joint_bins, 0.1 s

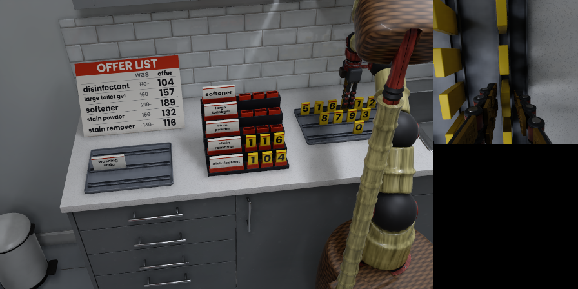R joints 30 33 18 62 1 66 -100, 659 -364 56, 1 1 -100, 94 -35 1, 26. Torso joints 150. Base. Camera -540 814 1142, 70 -33 -63, -45 -89 -3

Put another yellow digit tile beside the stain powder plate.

128 128 128 128 128 128 128 0 128 128 128 128
